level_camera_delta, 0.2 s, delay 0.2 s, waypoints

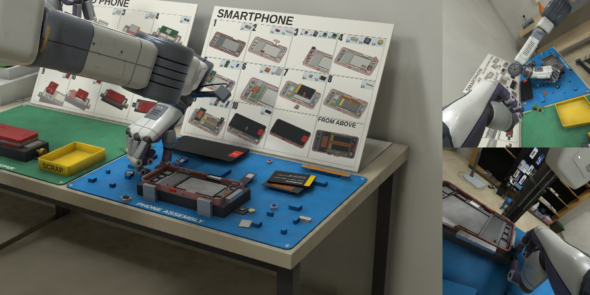R -140 554 1291, -11 98 -13, -63 -17 -75, 6, tips 17 32 106, 18 63 107, 7 43 74, -10 40 66, -21 39 59. L -302 334 1494, 17 98 -11, -94 20 29, 0, tips 14 -39 123, 21 -48 125, 4 -49 124, -12 -51 122, -28 -53 110. Base. Camera 561, 0 36 93, 100 1 0

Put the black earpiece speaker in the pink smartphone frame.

R499508499500501500501t500500500i500500500m499500499r500500500l500500500 L500500500t500497499i501498500m500500500r500500500l500500500 B500500500
